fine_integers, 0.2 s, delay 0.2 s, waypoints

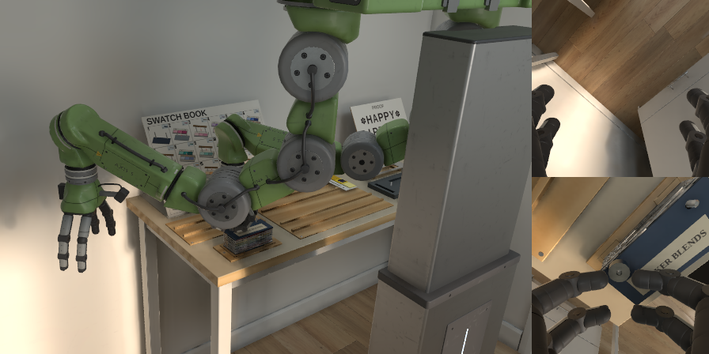R 417 142 61, -5 5 -100, -68 -74 0, 19, tips 18 -17 131, 18 18 131, -18 17 131, -18 -17 131. L 381 510 144, 0 0 -100, -72 69 0, 126, tips 18 72 147, 18 -72 147, -18 -71 147, -18 71 147. Base. Camera -583 791 711, 74 -55 -39, -59 -81 4
41726,14217,6110,-29016,11302,968,1899,1837,-1740,13051,1842,1759,13051,-1842,1715,13058,-1842,-1712,13084,38126,50958,14394,12358,-28864,66,12610,1840,7172,14663,1842,-7182,14680,-1842,-7113,14672,-1842,7126,14693,0,0,0

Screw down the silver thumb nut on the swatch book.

41276,12799,6143,-31389,-1372,1076,1910,1838,-1769,13050,1842,1686,13087,-1842,1723,13051,-1842,-1734,13096,38130,50936,14402,12216,-28904,49,12610,1840,7166,14666,1842,-7174,14687,-1842,-7076,14682,-1842,7120,14699,5,-27,-3
